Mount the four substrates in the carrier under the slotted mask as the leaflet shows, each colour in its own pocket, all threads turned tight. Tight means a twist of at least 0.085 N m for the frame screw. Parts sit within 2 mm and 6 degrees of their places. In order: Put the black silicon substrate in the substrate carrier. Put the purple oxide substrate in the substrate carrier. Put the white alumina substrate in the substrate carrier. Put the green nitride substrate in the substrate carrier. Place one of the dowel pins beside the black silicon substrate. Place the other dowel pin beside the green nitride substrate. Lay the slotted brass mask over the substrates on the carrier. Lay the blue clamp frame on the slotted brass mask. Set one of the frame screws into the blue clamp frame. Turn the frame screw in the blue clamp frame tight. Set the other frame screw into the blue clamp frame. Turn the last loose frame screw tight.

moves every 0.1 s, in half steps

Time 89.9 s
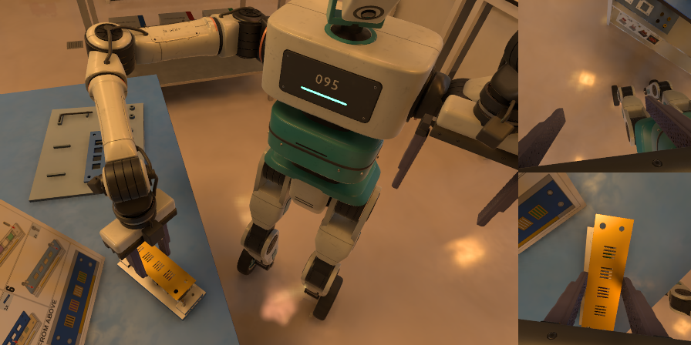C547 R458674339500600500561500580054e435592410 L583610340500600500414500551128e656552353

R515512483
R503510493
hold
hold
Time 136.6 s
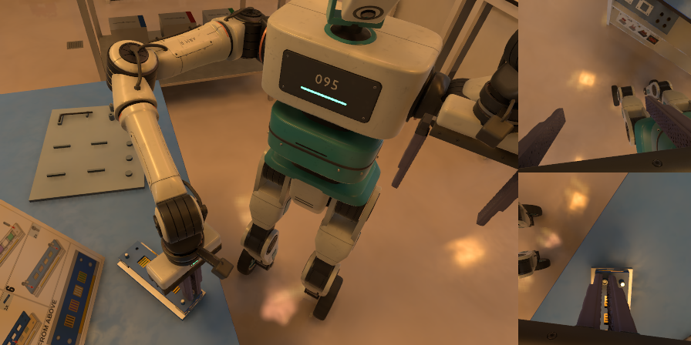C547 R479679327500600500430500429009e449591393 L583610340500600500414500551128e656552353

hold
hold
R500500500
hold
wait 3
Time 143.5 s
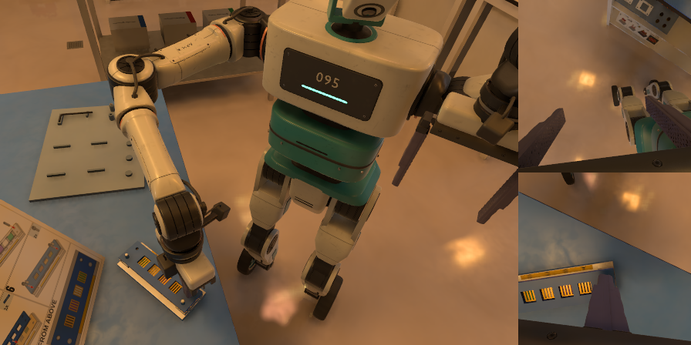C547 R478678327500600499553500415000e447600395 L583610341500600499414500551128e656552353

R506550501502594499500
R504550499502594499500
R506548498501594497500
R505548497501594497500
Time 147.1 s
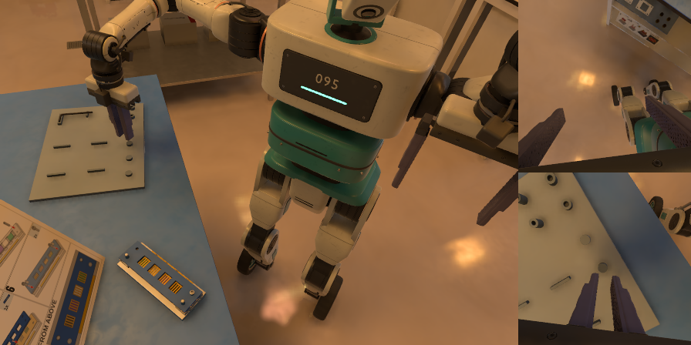C547 R417673440500600499592500460020e449600508 L583610340500600500414500551128e656552353

R447502596501452502500e542504534
R447500596503452501500e539506529
R447500596501452502500e532502522
R448502594500452500500e527498518
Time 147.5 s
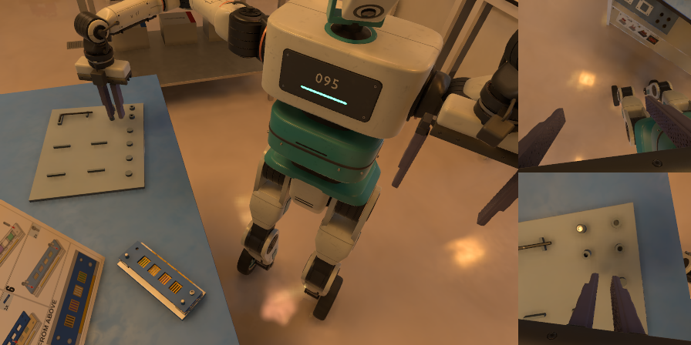C547 R405673461500600499600500495020e458600515 L583610340500600500414500551128e656552353

R450502590501454502500e517502510
R460504573501462502500
R473508552503472501500
R485508527503486501500
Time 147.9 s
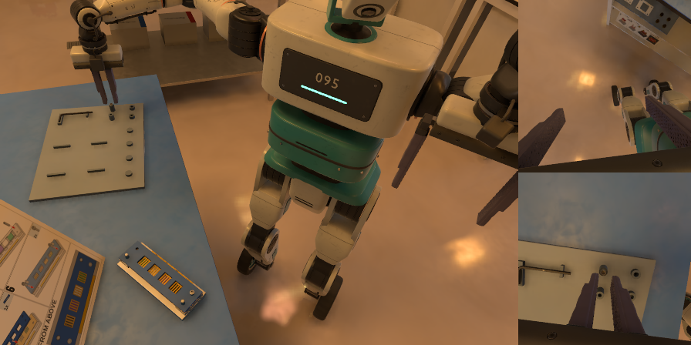C547 R397674478501600499597500524020e461600517 L583610340500600500414500551128e657552353

R495508506501496502500
hold
hold
hold
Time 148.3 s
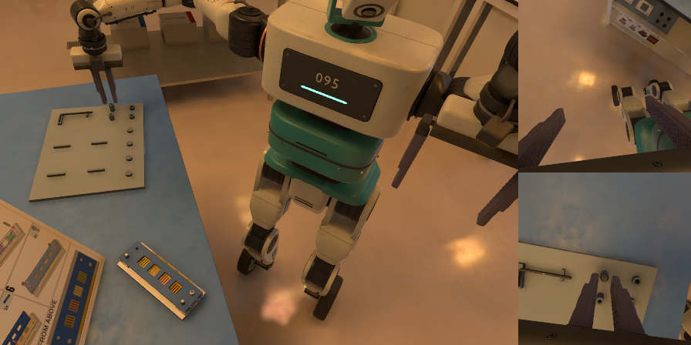C547 R396675478500600500597500526020e461600517 L583610340500600500414500551128e657552353

R500508500
R500514500
R500514500
R500512500
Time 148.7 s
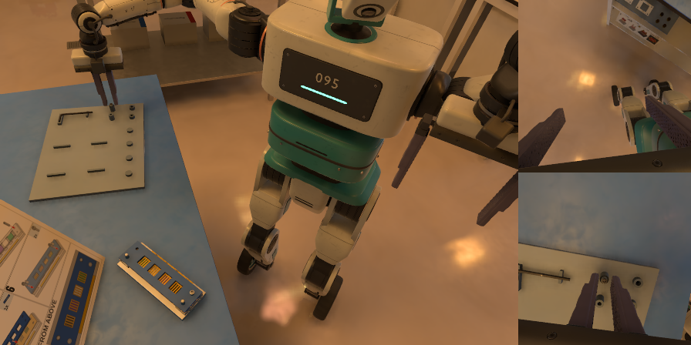C547 R396677478500600500597500526020e461600516 L583610340500600500414500551128e657552353

R500510500
R500506500
R500504500
hold
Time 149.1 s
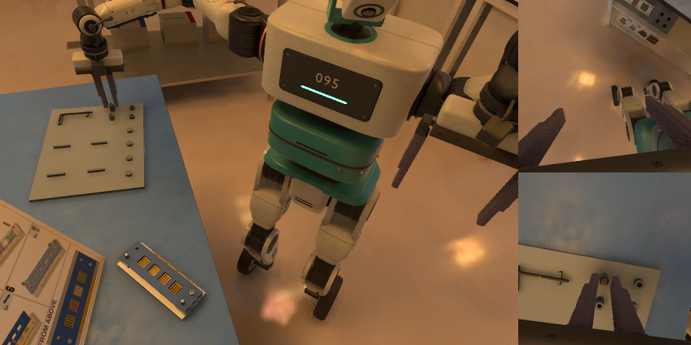C547 R396679478500600500597500526020e460600516 L583610340500600500414500551128e657552353

hold
R500500500502500499480
hold
hold
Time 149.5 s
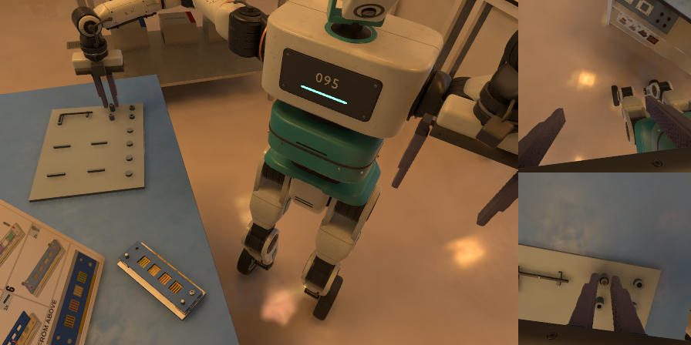C547 R396679478500600500597500526015e460600516 L583610340500600500414500551128e657552353

hold
R500500500
hold
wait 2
R500476500500498500500
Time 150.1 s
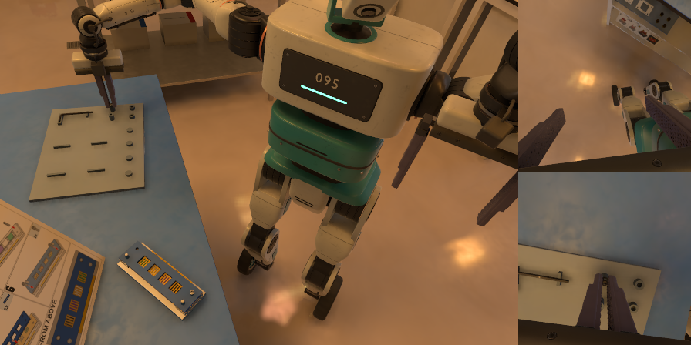C547 R396678478500600500597499526009e460600516 L583610340500600500414500551128e657552353

R503454493500494500500e504504502
R516454460500476500500
R527464426500456500500
R535480409500442500500
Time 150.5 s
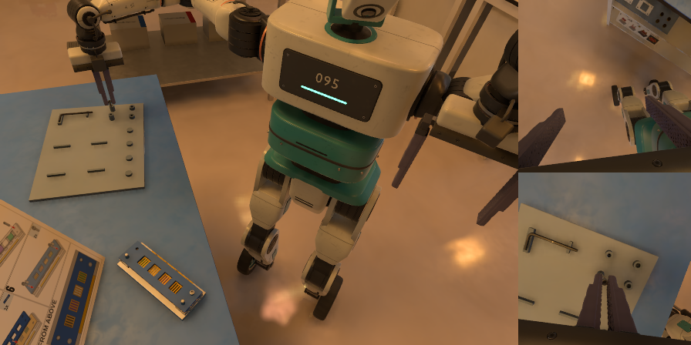C547 R400669467500600501588500548009e459600515 L583610340500600500414500551128e656552353

R539494401500438500500
R538500396499438498500e461502471
R538500396499436498500e455502465
R540500398499436498500e453498459
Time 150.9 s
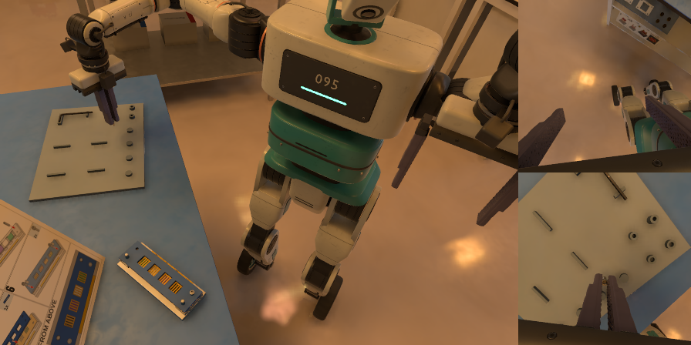C547 R409669445499600501554500584009e451599509 L583610340500600500414500551128e656552353

R540500398499438498500e450498452
R540500398497436499500
R540500398497436499500
R540500398500438500500
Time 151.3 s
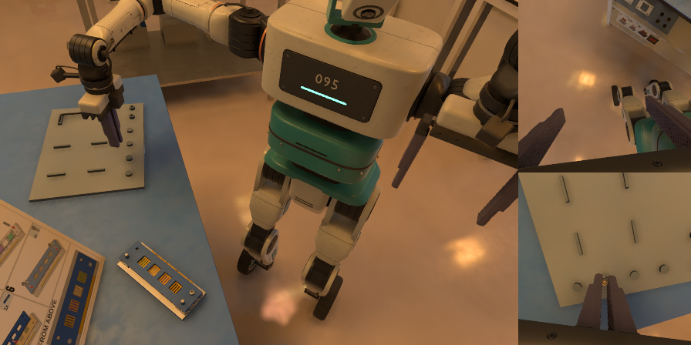C547 R418669422500600500508500600009e439598497 L583610340500600500414500551128e656552353

R538500399500438500500
R538500399499436498500
R540500398499436498500
R538500399498438501500e465494405
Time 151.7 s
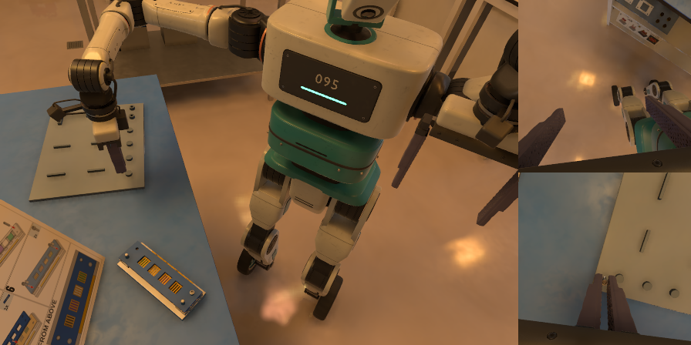C547 R427669399500600501460500592009e428598477 L583610340500600500414500551128e656552353

R538500399498438501500e471492401
R537500398497436499500e481492397 Le502500499
R538500396499436498500
R540498398498438501500
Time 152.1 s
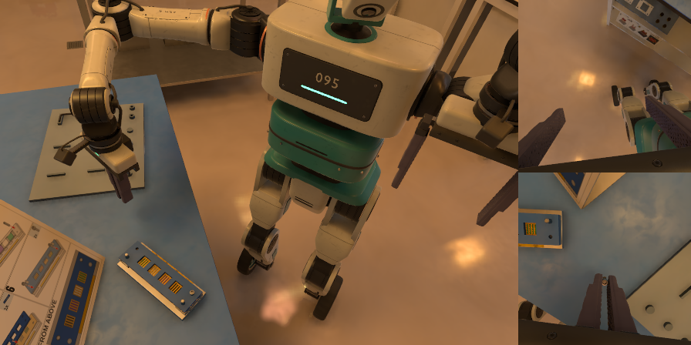C547 R435669377501600501421500562009e424596454 L583610340500600500414500551128e657552353

R541500400498438501500
R539502401497438499500
R535506406497442499500
R527518429498456501500
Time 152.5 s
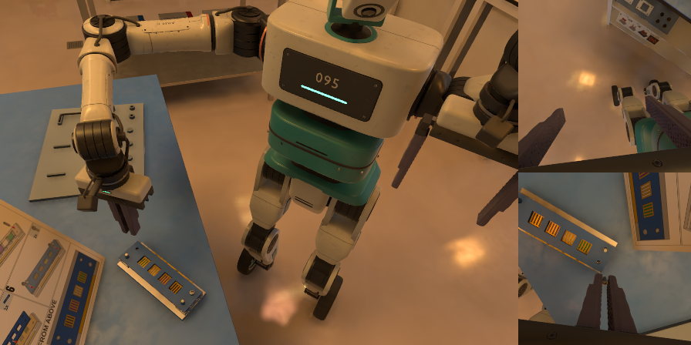C547 R443670356501600500402501521009e426597431 L583610340500600500414500551128e657551353

R517528457498472501500
R506524481
R499512496500496500500
R498506501
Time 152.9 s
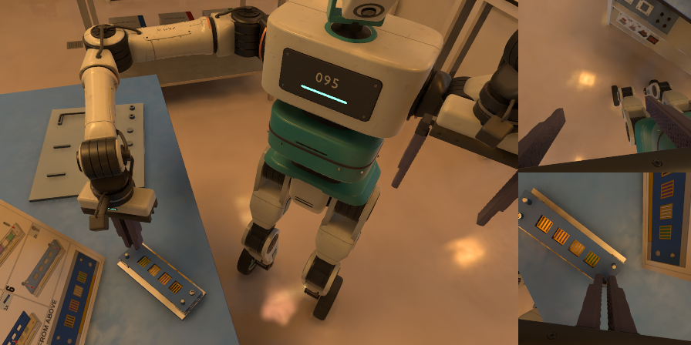C547 R445674352500600501401500512009e428599425 L583610340500600500414500551128e657551353

R500502500500500500500
R500500500
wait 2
R500502500
R500506500498500501500
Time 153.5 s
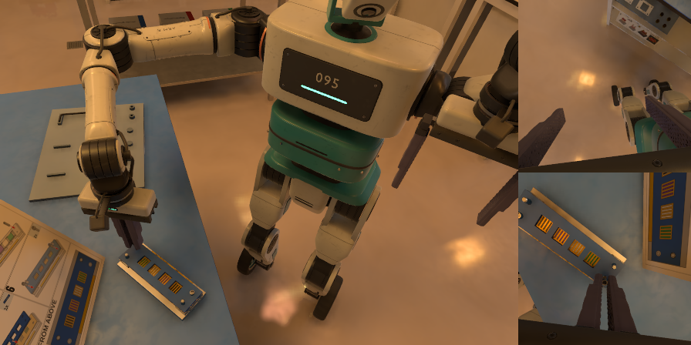C547 R445674352500600500401500512009e428599425 L583610340500600500414500551128e657551353

R500510500
R498510501e500496500 Le500502500
R500510500
R502510499
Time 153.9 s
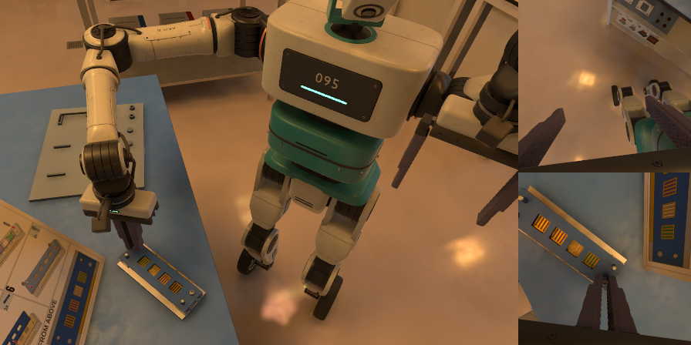C547 R445676352500600500401500512009e428599425 L583610340500600500414500551128e657552353

R500512500
R498510501
R500508500
hold
